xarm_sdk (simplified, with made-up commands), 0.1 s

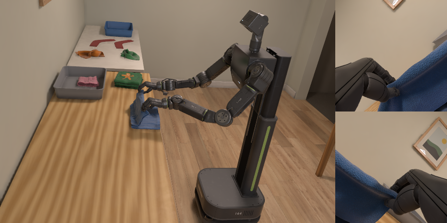R 695 -159 110, 71 -1 -70, 70 -1 71, 1, tips 12 34 103, 16 49 105, 3 48 104, -10 43 102, -23 45 91. L 690 76 113, 71 -1 -71, -71 0 -71, 0, tips 13 -31 105, 18 -43 106, 1 -42 107, -11 -38 102, -24 -40 92. Base. Camera 847 1742 964, -16 -88 -46, -99 13 10
right.set_servo_cartesian([694.6, -159.5, 110.3, 134.8, 0.1, 89.5])
right.set_gripper_position(13)
right.move_thumb(11.9, 34.5, 102.9)
right.move_index(15.6, 48.7, 104.8)
right.move_middle(3.4, 47.8, 103.9)
right.move_ring(-10.4, 43.0, 102.4)
right.move_little(-22.8, 45.1, 91.3)
left.set_servo_cartesian([689.8, 75.8, 112.8, -134.9, -0.2, -90.4])
left.set_gripper_position(0)
left.move_thumb(12.7, -31.0, 104.9)
left.move_index(18.2, -42.8, 105.7)
left.move_middle(1.5, -42.2, 106.6)
left.move_ring(-10.8, -38.1, 102.2)
left.move_little(-23.5, -40.0, 91.9)
base.move(0.0, 0.0, 0.0)

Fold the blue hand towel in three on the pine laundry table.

right.set_servo_cartesian([680.7, -159.5, 98.4, 134.8, 0.0, 89.5])
right.set_gripper_position(0)
right.move_thumb(16.6, 59.9, 89.1)
right.move_index(16.5, 31.8, 97.9)
right.move_middle(4.0, 41.9, 101.2)
right.move_ring(-10.4, 43.3, 102.4)
left.set_servo_cartesian([675.9, 75.8, 100.9, -134.9, -0.2, -90.4])
left.move_thumb(17.6, -65.0, 86.6)
left.move_index(15.4, -22.6, 95.4)
left.move_middle(4.4, -31.0, 100.0)
left.move_ring(-10.7, -38.2, 102.3)
left.move_little(-23.4, -40.7, 91.9)
base.move(0.1, -0.2, 0.0)
